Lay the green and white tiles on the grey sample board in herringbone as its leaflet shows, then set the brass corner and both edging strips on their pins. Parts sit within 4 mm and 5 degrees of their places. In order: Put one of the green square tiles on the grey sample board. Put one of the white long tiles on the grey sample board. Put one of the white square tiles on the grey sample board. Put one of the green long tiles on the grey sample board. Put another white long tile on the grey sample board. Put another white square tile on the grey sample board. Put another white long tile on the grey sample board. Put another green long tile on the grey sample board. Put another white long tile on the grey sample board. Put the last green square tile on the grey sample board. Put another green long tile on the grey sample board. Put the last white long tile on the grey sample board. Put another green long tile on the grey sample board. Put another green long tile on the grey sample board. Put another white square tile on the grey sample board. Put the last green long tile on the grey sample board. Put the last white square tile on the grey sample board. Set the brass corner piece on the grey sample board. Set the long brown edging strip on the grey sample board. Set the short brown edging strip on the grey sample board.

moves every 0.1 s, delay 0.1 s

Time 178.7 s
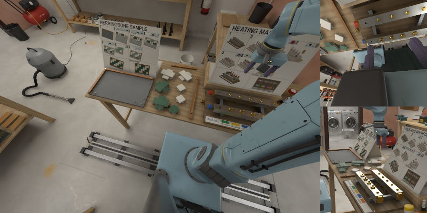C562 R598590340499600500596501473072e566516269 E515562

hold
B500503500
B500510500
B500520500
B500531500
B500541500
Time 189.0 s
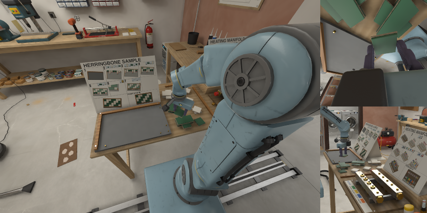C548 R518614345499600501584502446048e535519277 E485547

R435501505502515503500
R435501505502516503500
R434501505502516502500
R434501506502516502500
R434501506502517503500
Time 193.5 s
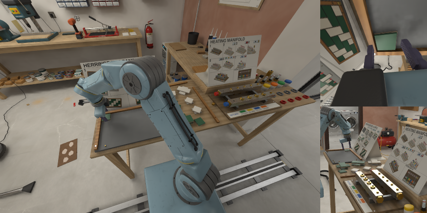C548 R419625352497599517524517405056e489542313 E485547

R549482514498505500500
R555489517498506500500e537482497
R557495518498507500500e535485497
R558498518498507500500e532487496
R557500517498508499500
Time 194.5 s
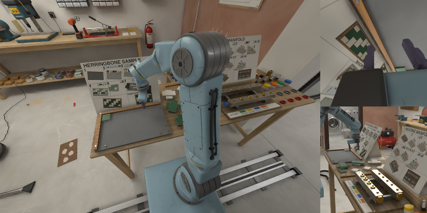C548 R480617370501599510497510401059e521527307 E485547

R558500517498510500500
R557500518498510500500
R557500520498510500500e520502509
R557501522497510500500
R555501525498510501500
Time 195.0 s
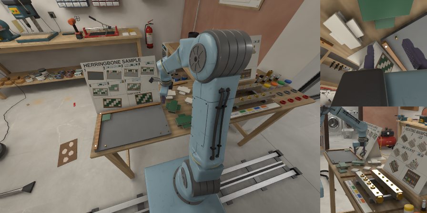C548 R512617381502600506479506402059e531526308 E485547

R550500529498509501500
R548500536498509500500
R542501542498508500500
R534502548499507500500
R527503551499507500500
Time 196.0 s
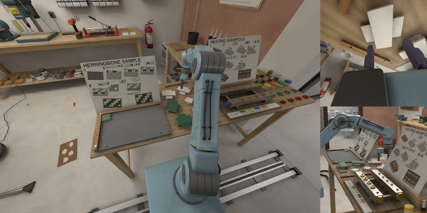C548 R546624420500600500456500410059e544548341 E485547

R499503501
hold
R500500500
R500501500
R499506500e504502502
R498512500
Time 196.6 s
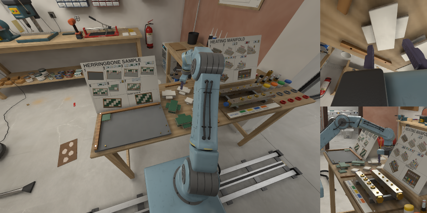C548 R546626421500600500456500410059e544550342 E485547

R498513500
R499510499
R500507499
R500505500
hold
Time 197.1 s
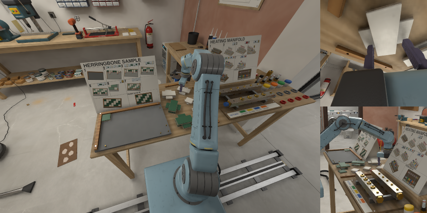C548 R546631421500600500456500410059e545551343 E485547

R500501500
R500500500499500500482
hold
hold
hold
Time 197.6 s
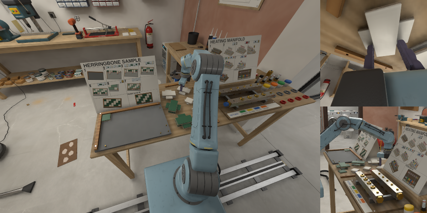C548 R546632421500600499456500410049e545552344 E485547

hold
hold
R500500500501500500490
hold
hold
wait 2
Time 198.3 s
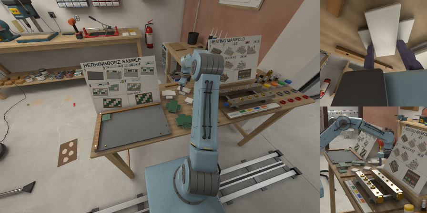C548 R546631421500600500456500410048e545551344 E485547

hold
R499491498
R498481495
R494473483500496500500
R490473470499492500500
R484480457499486500500
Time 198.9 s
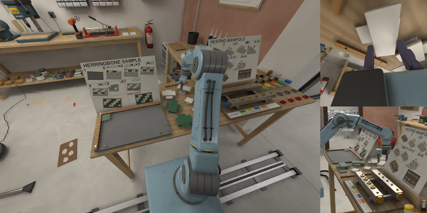C548 R544623415500600500460500408048e544547339 E485547

R479490449499482500500
R472496447500478500500
R466498450499475501500
R459499456499473500500
R455499462499472500500e492487476
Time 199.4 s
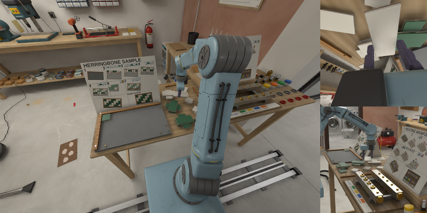C548 R529619389500600500498500400048e540531318 E485547

R451499466499470500500e492491481
R449500469499469500500
R447499472500468500500
R446499474500467500500
R446499475500468500500
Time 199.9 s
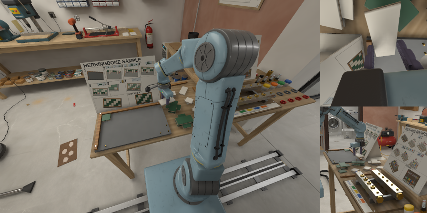C548 R502618372500600500554500416048e534526308 E485547

R447499476500469500500
R446499475499468500500
R446499475499468500500
R446499476500470500500e484506509
R445499475500471500500
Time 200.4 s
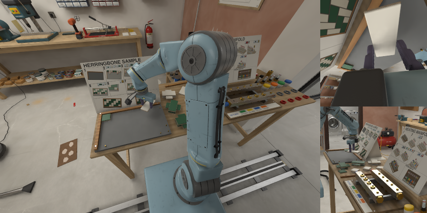C548 R472618358500600500592500461048e526527308 E485547

R445500475500472500500
R445501475500474500500
R446503475500476500500
R447507475500479500500
R454512478500484501500
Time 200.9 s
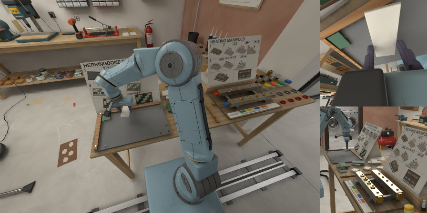C548 R442619344501600500600499510048e512533315 E485547

R464516483500488501500
R478517490e482513510
R489516495500498500500
R497510499
hold
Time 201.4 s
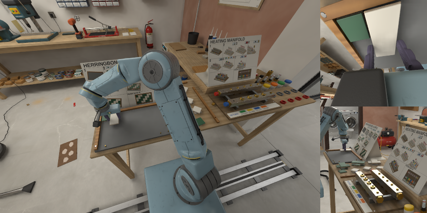C548 R428627338500600500597500525048e500540320 E485547

hold
hold
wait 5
R501499500
R501499500501500500500
R500500500
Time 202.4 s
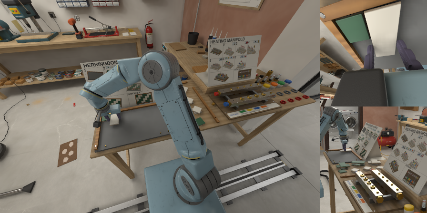C548 R429627338500600500597500525048e500540320 E485547

R500503499
R500505500
R500506500
R499505501
R498504501
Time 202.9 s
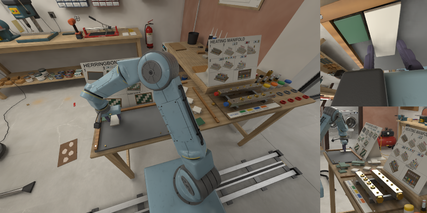C548 R429629338500600500597500525048e500541320 E485547

R497502501
R498502500
hold
hold
R500501501500500500510
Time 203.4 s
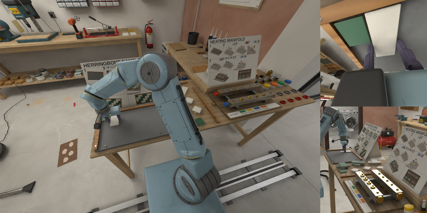C548 R428630338500600500597500524048e499541321 E485547

R500501501500500500508
hold
hold
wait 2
R502491500
R507482502
